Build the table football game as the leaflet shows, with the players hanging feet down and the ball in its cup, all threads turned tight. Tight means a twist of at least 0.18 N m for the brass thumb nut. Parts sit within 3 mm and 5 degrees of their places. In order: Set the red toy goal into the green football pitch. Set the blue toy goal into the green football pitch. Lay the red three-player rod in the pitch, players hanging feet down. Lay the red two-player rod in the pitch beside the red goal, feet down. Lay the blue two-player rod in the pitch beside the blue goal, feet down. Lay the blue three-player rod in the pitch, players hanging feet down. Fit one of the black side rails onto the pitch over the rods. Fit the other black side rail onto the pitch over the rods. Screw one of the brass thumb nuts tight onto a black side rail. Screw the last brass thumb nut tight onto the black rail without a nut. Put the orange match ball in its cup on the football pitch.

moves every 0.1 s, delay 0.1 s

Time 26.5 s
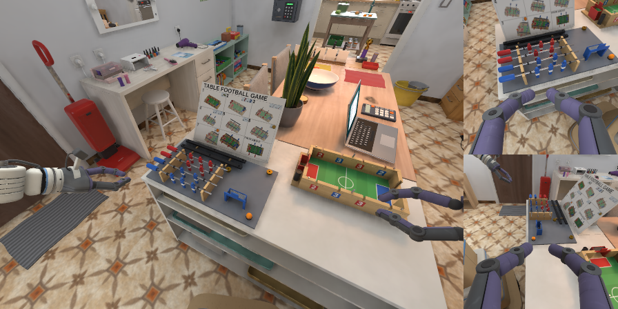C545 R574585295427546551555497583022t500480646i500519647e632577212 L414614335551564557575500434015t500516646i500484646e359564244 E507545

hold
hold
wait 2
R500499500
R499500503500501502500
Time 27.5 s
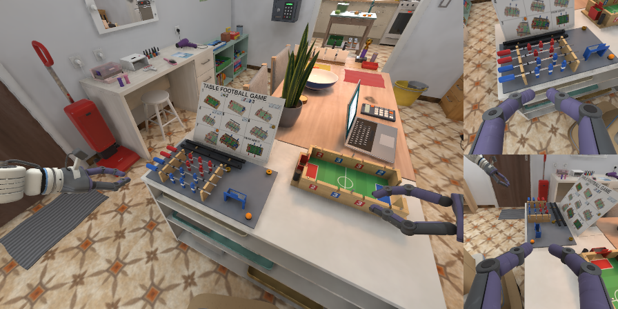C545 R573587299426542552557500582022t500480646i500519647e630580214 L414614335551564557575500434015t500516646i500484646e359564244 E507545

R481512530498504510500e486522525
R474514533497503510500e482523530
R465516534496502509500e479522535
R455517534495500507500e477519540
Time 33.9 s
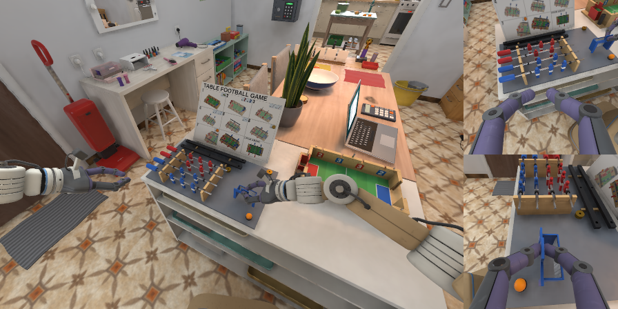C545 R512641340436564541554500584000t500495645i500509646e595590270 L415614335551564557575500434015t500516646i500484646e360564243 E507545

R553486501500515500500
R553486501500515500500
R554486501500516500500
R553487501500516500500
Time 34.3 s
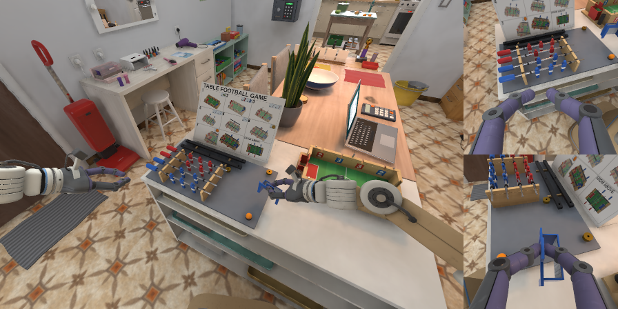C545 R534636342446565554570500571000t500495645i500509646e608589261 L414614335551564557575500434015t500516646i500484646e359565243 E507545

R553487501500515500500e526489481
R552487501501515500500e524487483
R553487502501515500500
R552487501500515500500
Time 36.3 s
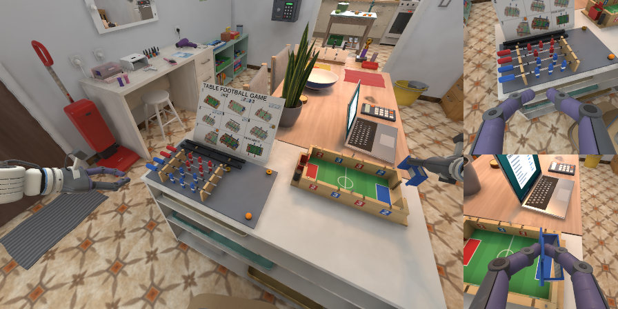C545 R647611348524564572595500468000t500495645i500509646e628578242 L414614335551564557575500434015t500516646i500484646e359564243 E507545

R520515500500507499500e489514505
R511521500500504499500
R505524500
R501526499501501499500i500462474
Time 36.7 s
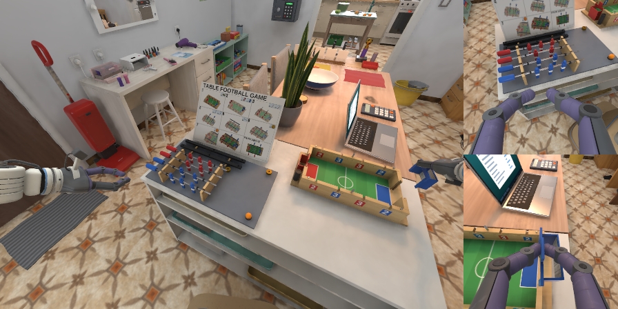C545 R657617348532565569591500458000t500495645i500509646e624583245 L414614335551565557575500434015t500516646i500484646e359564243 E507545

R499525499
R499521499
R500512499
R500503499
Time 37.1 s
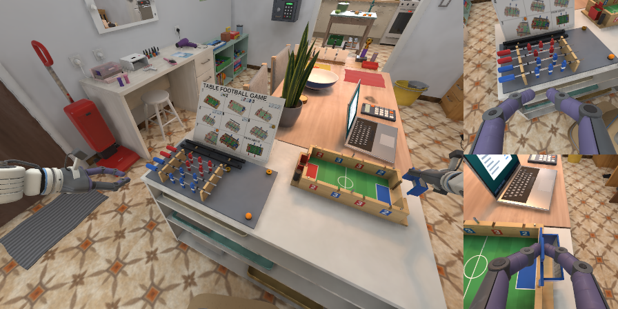C545 R658628349533564569591499458000t500495645i500508646e622586244 L414614335551565557575500434015t500516646i500484646e359564243 E507545

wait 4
R499498499
hold
R499498499
hold
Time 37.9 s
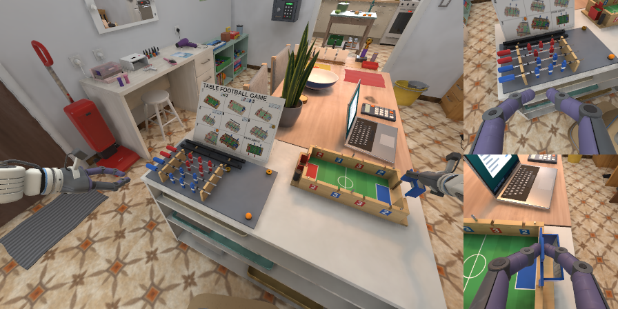C545 R657629349533564569591499458000t500495645i500508646e622587244 L414614335551565557575500434015t500516646i500484646e359564243 E507545

hold
R500499499499503499500
R499500498498505499500
R499502498498504499500
R499503499499502499500
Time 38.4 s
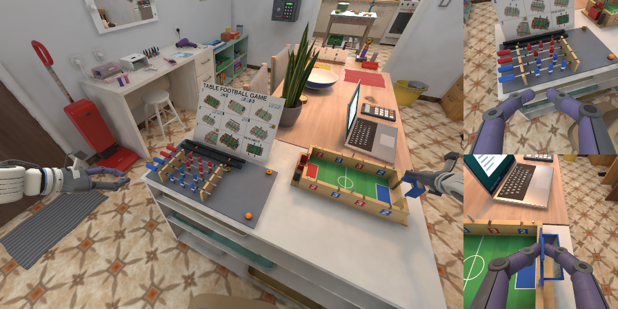C545 R657629348537565567589498454000t500495645i500508646e621587244 L414614335551565557575500434015t500516646i500484646e359564243 E507545

R500503499
R500503499
R500503499
R500503499t500523486i500462473
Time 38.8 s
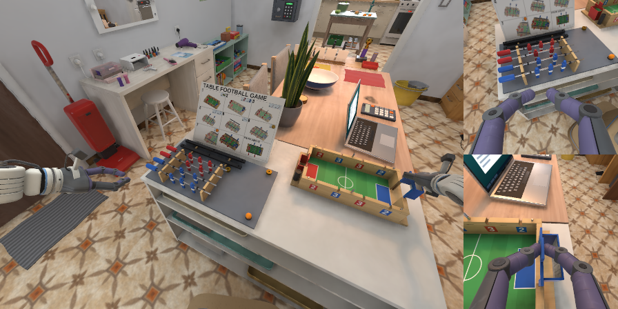C545 R657631348538565566588497453000t500495645i500508646e620588245 L414614335551565557575500434015t500516646i500484646e359564243 E507545

hold
hold
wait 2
R499500498501500499500
R499504498
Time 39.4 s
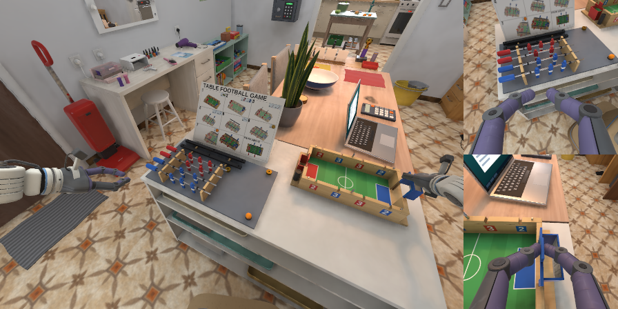C545 R657632348538565566588497453000t500495645i500508646e620588245 L414614335551565557575500434015t500516646i500484646e359564243 E507545

R500510498
R500514499
R500516499
R500517499
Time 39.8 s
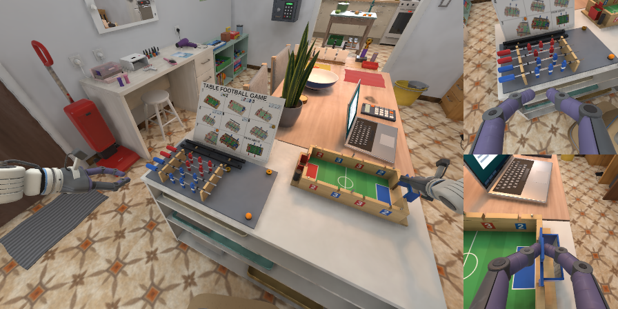C545 R657636348538564567588496453000t500495645i500508646e619590244 L414614335551564557575500434015t500516646i500484646e359564243 E507545

R500518498
R500515499
R500512499
R500506499
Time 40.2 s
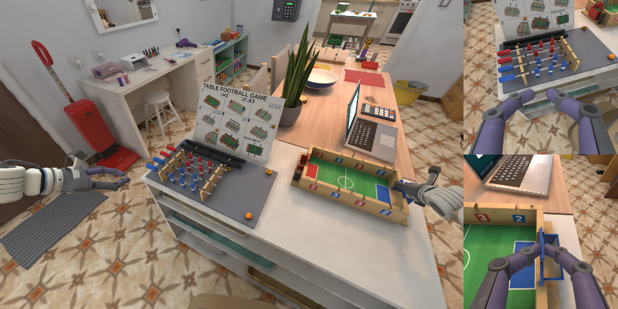C545 R657644348538564567588496453000t500495645i500508646e617591246 L414614335551565557575500434015t500516646i500484646e359564243 E507545

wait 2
Rt500518490i500470481
Rt500506497i500489495
Rt500499500i500501500
Rt500497500i500503500
Rt500495500i500505500
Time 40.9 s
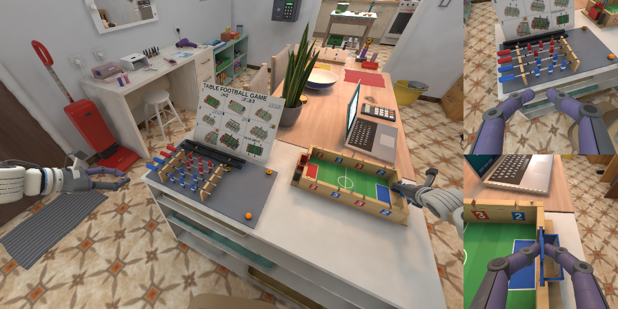C545 R657646348538564567588496453000t500493646i500509646e616592246 L414614335551564557575500434015t500516646i500484646e359564243 E507545

Rt500491500i500506500
R500498499
Ri500502500
R500497498t500499500
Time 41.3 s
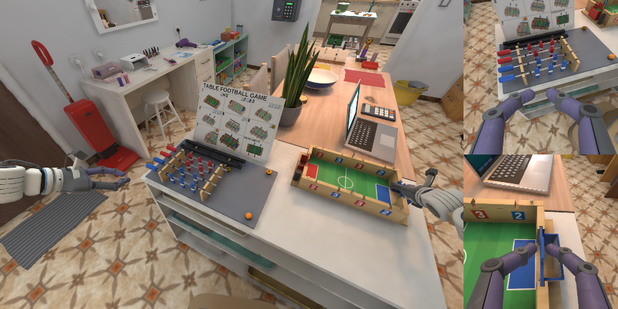C545 R657646348538564567588496453014t500485646i500515646e616592246 L414614335551565557575500434015t500516646i500484646e359564243 E507545

R498490497500499500500e506496497
R494483495500497500500
R486479489500492500500
R476478483500487501500
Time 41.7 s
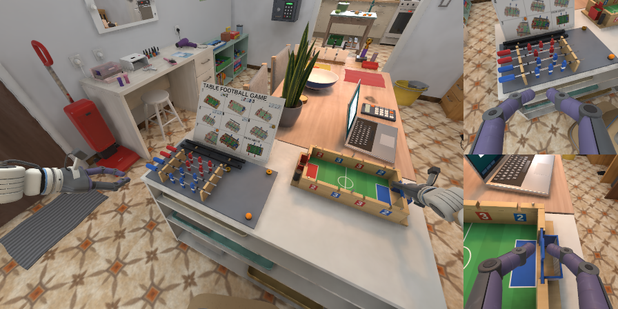C545 R656643347537564567589496454016t500484646i500516646e618591244 L414614335551565557575500434015t500516646i500484646e359564243 E507545

R470479478500483501500
R469480476500482501500
R467481476500481501500
R466482476500481501500e515483474
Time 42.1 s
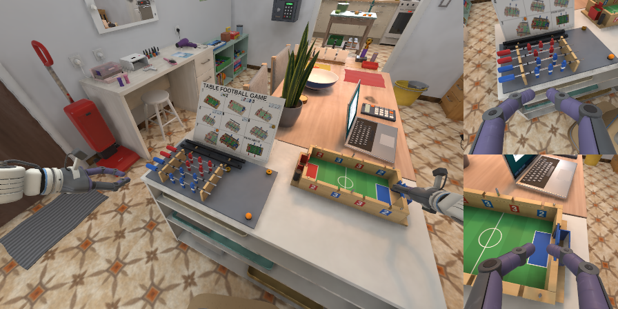C545 R644634339522564573597497474015t500484646i500516646e624588231 L414614335551564557575500434015t500516646i500484646e359564243 E507545

R467482477500481502500
R467481477500481502500
R467481477500481501500
R467481476500481501500
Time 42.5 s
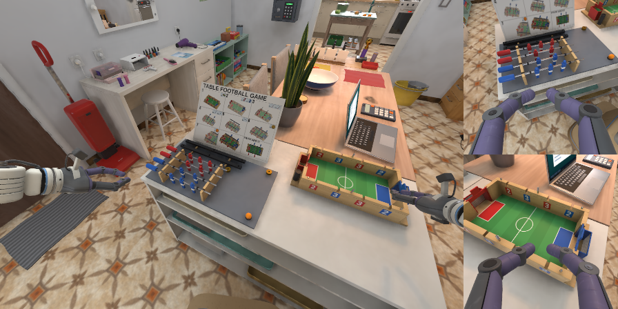C545 R630627330501564577600498501015t500484646i500516646e630581221 L414614335551564557575500434015t500516646i500484646e359564244 E507545

R467482476500481502500
R467482477500481502500
R468482478499482501500
R471483480499483501500
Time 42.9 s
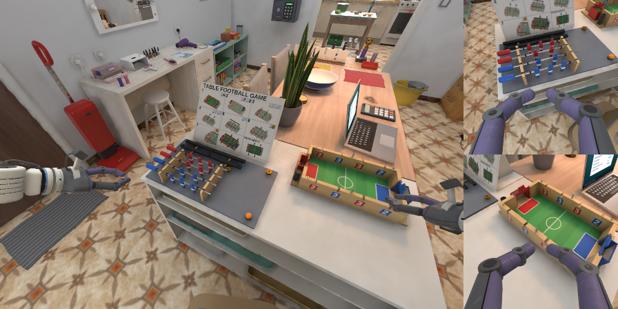C545 R615620320479564574596499528015t500484646i500516646e633574214 L414614335551564557575500434015t500516646i500484646e359564244 E507545

R476486483500486501500
R484490488500490501500
R491493493
hold
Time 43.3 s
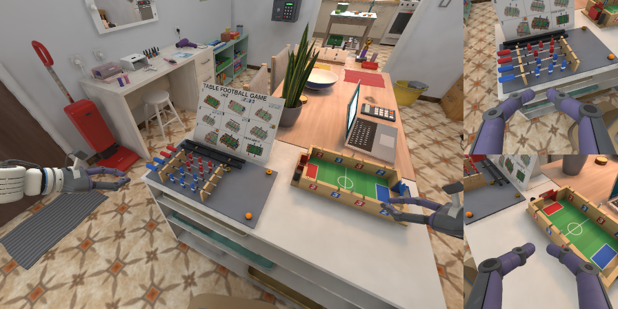C545 R605614313465565568589500546015t500484646i500516646e635570211 L414614335551564557575500434015t500516646i500484646e359564244 E507545

hold
R500499499
hold
B501506493
B503515479
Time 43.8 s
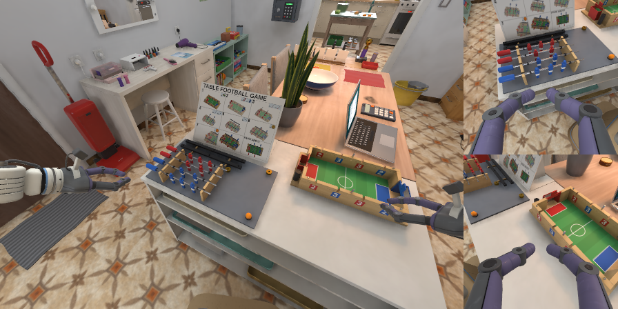C545 R604614313464565567588500547015t500484646i500516646e635569211 L414614335551565557575500434015t500516646i500484646e359564244 E507545

B505526464
B507535452
B509544440
B510549433
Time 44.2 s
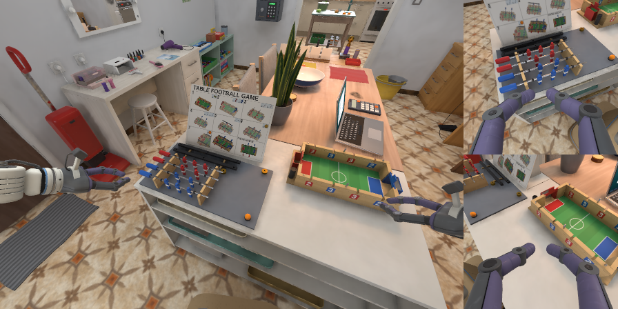C545 R603614313464565567588500547015t500484646i500516646e634569212 L414614335550565557575500434015t500516646i500484646e358564244 E507545

B511552428
B512554425
B512553427
B510548434
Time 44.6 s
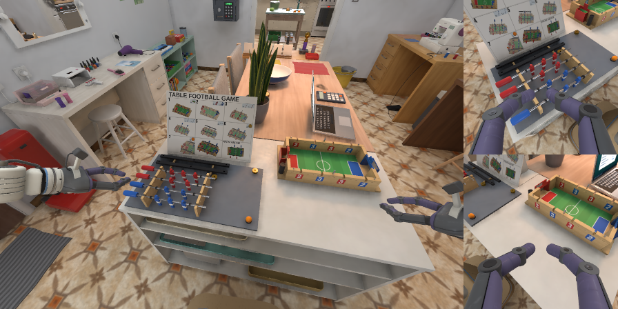C545 R604614313464565567588500547015t500484646i500516646e635569212 L414614335550565557575500434015t500516646i500484646e359564244 E507545

B509543441
B507534453
B505526464
B502514480
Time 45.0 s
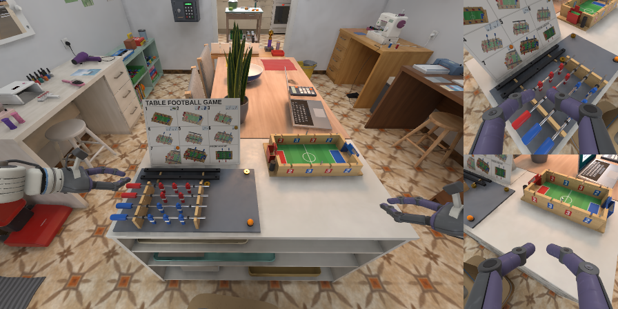C545 R604614313464565567588500547015t500484646i500516646e636569211 L415614335551564557575500434015t500516646i500484646e360564244 E507545

hold
hold
hold
hold
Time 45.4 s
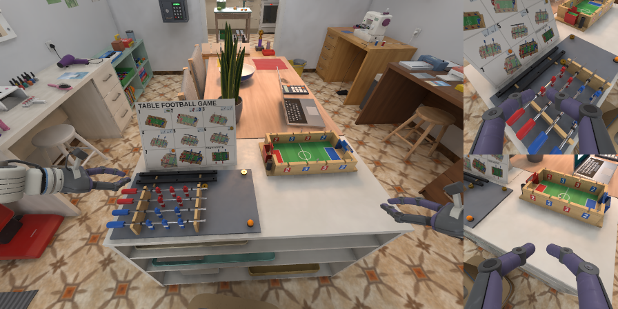C545 R604614313464565567588500547015t500484646i500516646e635569211 L415614335551565557575500434015t500516646i500484646e359564244 E507545

hold
hold
hold
hold
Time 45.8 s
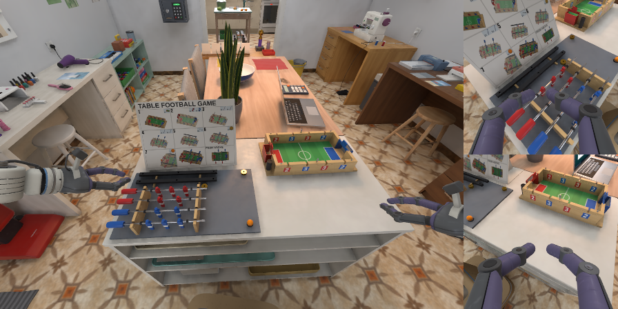C545 R604614313464565567588500547015t500484646i500516646e635569211 L414614335551564557575500434015t500516646i500484646e359564244 E507545

L503503501500504500500t500502500i500498500
L504507504499508501500
L505512507499512502500
L505516509498515502500
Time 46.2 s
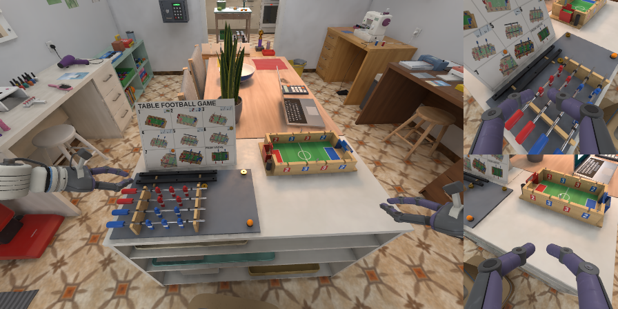C545 R604614313464565567588500547015t500484646i500516646e635569212 L416617337554566553570500428018t500517646i500483646e359563247 E507545

L506518510498518502500
L509518510498519503500
L511519511499520503500
L510518511499519503500
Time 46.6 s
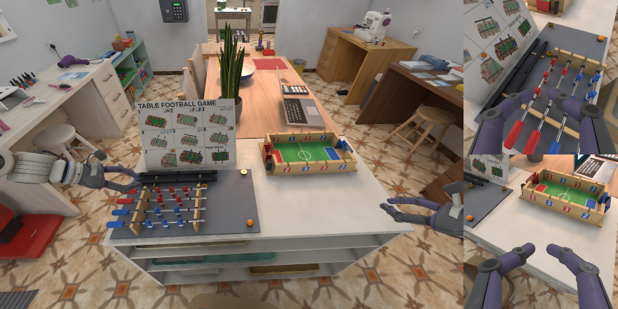C545 R604614313464565567588500547015t500484646i500516646e635569211 L419625341564569535549500413018t500518646i500483646e364568260 E507545

L511518511499519504500
L511518511499519504500e531493551
L511518510499519503500e537486553
L508517510499517503500e545482552
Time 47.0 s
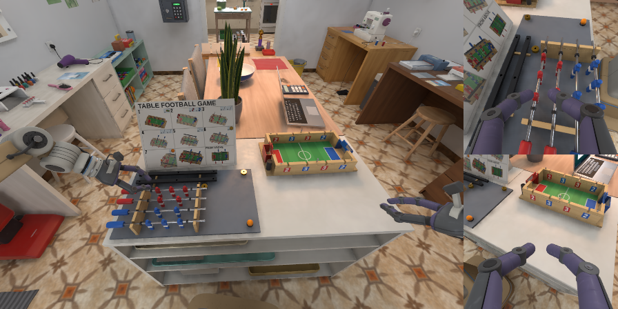C545 R604614313464565567588500547015t500484646i500516646e635569211 L424634345568571515522499402018t500518646i500482646e375571280 E507545

L506516506500512503500
L501511505501508504500
L499505503
hold
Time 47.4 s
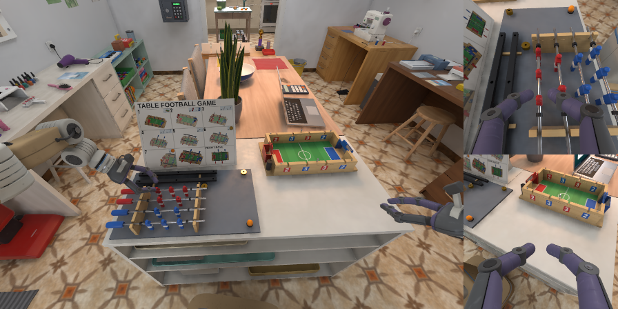C545 R604614312464565567588500547015t500484646i500516646e635569211 L426640347568574503505500400018t500518646i500482646e392565297 E507545

hold
hold
hold
hold
L500499497
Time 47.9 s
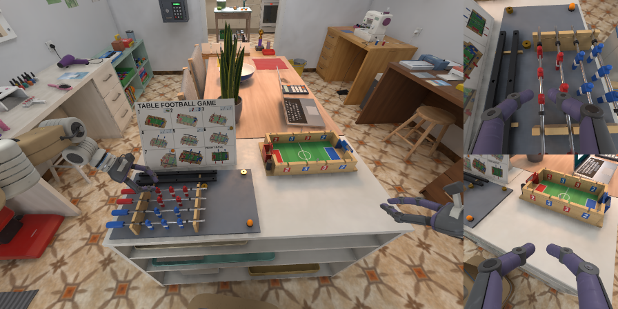C545 R604614312464565567588500547015t500484646i500516646e635569211 L426640348567574503505500400018t500518646i500482646e394564299 E507545

hold
hold
hold
L500504498
L501510498
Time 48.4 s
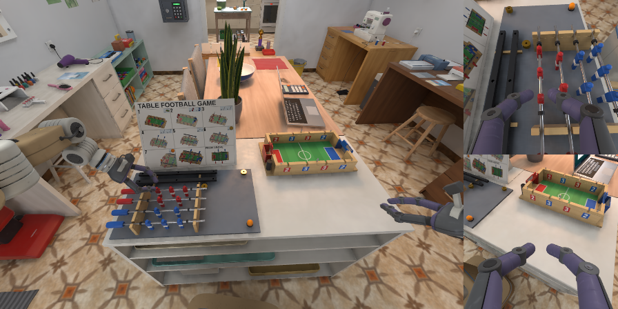C545 R604614313464565567588500547015t500484646i500516646e635569211 L426641348567574503505500400018t500518646i500482646e394564298 E507545

L501513498e506505501
L500514498e505506500
L500514497e509508501
L500512498
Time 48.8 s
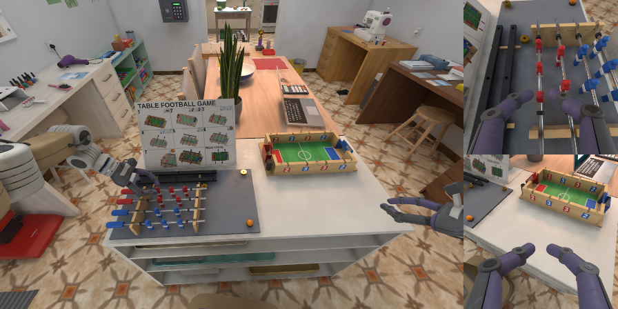C545 R604614313464565567588500547015t500484646i500516646e635569211 L426646347567574503505500400018t500518646i500482646e396566299 E507545

L500506499
hold
hold
Lt500494500i500505500
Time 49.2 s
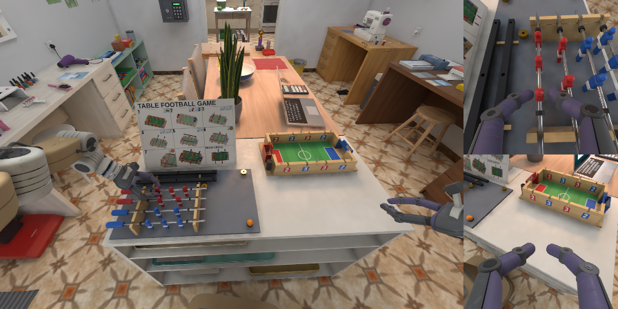C545 R604614312464565567588500547015t500484646i500516646e635569211 L426650347567574503505500400018t500518646i500482646e399568299 E507545

hold
Lt500494500
Lt500494500i500505500
Lt500494497i500507497
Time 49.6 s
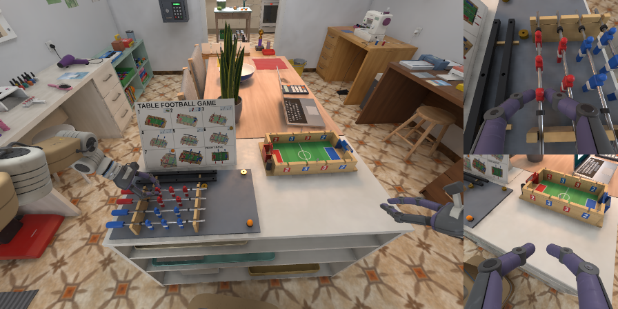C545 R604614312464565567588500547015t500484646i500516646e635569211 L426650347567574503505500400010t500512647i500486647e399568299 E507545

Lt500485492i500522489
Lt500477486i500535478
Lt500475485i500537476
Li500537476
hold
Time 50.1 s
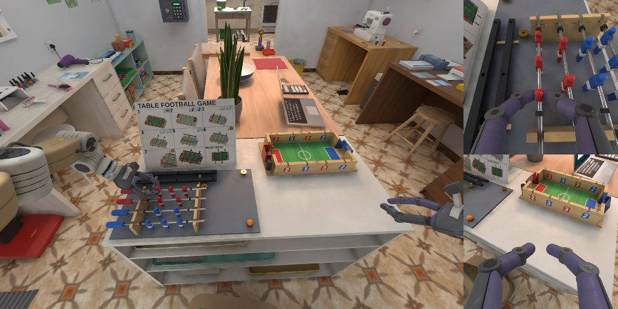C545 R604614312464565567588500547015t500484646i500516646e635569211 L426650347567574503505500400005t500509645i500488646e399568299 E507545

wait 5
L499490498
L500482498
L500473498e480488494
L500466498e471484489
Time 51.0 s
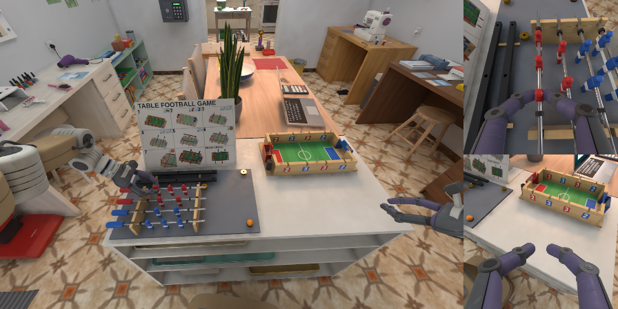C545 R604614312464565567588500547015t500484646i500516646e635569211 L426647348567574503505500400005t500509645i500488646e397567299 E507545

L500462498e472481488
L500464497
L501470498
L501479498
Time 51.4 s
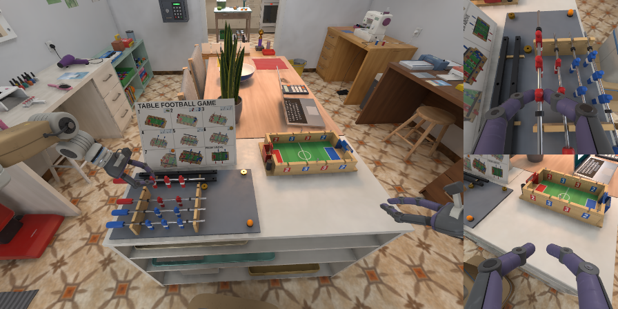C545 R604614313464565567588500547015t500484646i500516646e635569211 L426633348567575504505500400005t500509645i500488646e385560294 E507545

L501487498
hold
hold
hold
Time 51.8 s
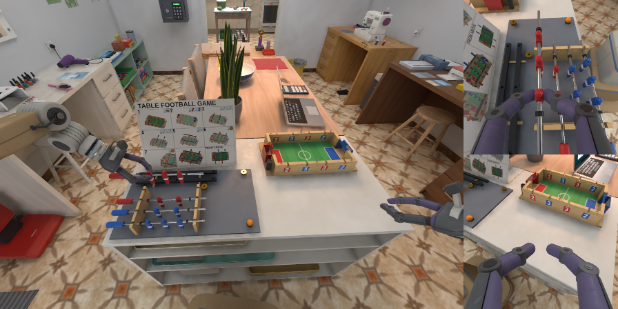C545 R604614313464565567588500547015t500484646i500516646e635569211 L426627347567574503505500400005t500509645i500488646e383558293 E507545

hold
hold
L500499499
hold
hold
L500499498
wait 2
B501496499
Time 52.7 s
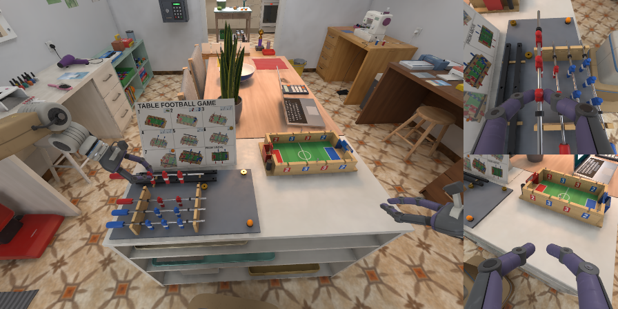C545 R604614313464565567588500547015t500484646i500516646e635569211 L426627347567574503505500400005t500509645i500488646e383558293 E507545

B503488497
L502498499 B505479496
B506471494
B508464492
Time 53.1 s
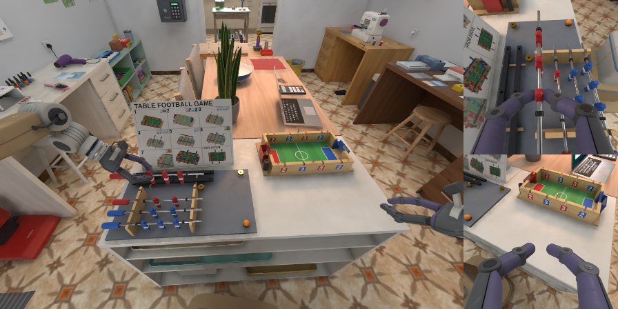C545 R605614313464565567588500547015t500484646i500516646e636569211 L426628348567574503505500400005t500509645i500488646e385558294 E507545

B509456491
B511449490
B512443488
B513438487
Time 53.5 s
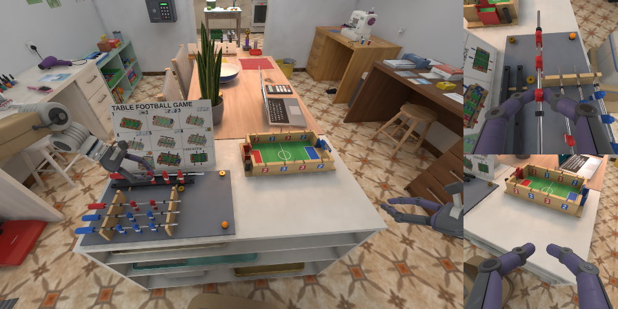C545 R604614313464565567588500547015t500484646i500516646e636569211 L426628348567574503505500400005t500509645i500488646e384558294 E507545

B514434486
B515432486
B515430485
B515430485
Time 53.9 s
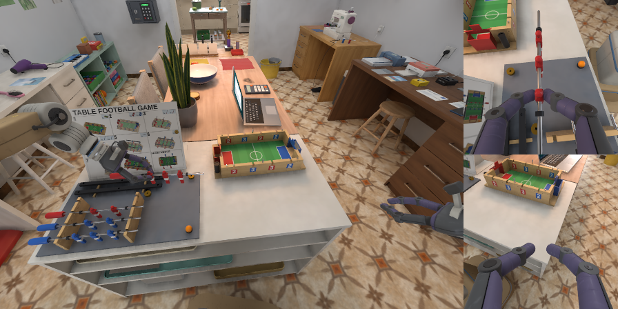C545 R604614313464565567588500547015t500484646i500516646e635569211 L426627348567574503505500400005t500509645i500488646e384558293 E507545

B514431485
B514431486
B514433486
B514437487
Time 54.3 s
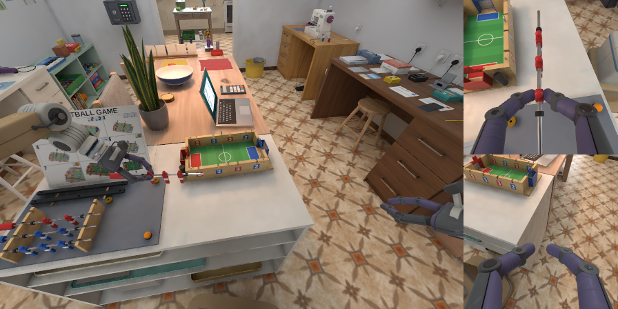C545 R604614312464565567588500547015t500484646i500516646e635569211 L426627347567574503505500400005t500509645i500488646e383558293 E507545

B513442488
B511448489
B510454490
B508461492
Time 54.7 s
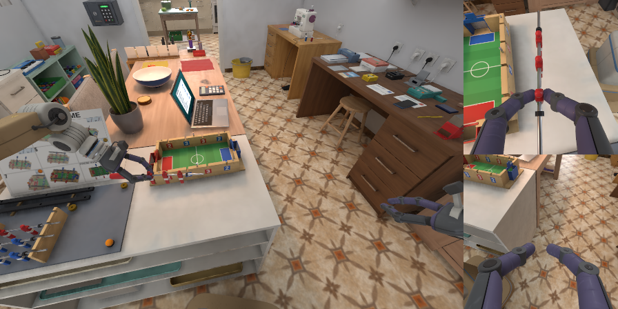C546 R604614312464565567588501547015t500484646i500516646e634569210 L425627347567574503505500400005t500509645i500488646e383558293 E507545

B506470494
B505478495
B503487497
hold
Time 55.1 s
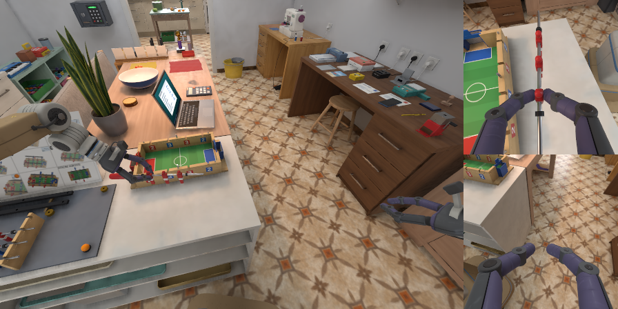C545 R603614312464565567588501547015t500484646i500516646e634569211 L425627347567574503505500400005t500509645i500488646e382558293 E507545

Lt500477487i500538475
hold
hold
hold
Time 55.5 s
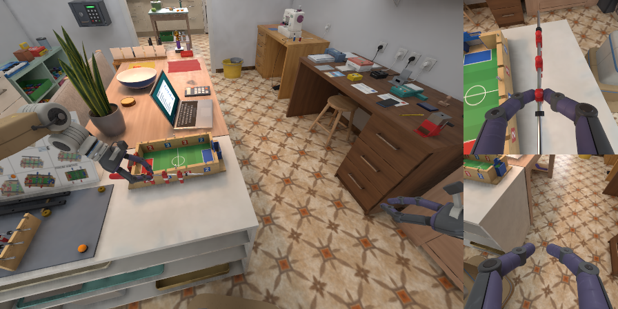C545 R604614312464565567588500547015t500484646i500516646e635569211 L426627348567574503505500400005t500509645i500488646e384558293 E507545

hold
hold
hold
L502499501500497500500
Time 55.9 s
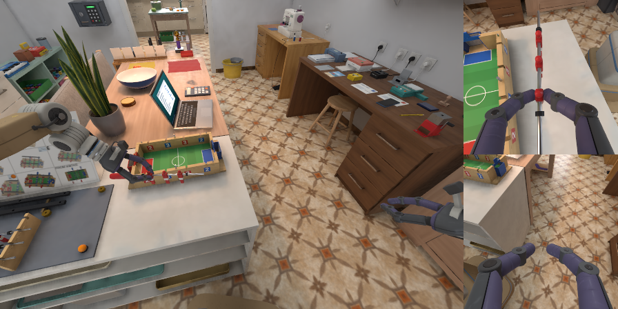C545 R604614313464565567588500547015t500484646i500516646e635569211 L426627348567574503505500400005t500510645i500488646e383558293 E507545

L504498504500492500500
L505497506500488500500
L506497509500484500500
L507497511501482500500
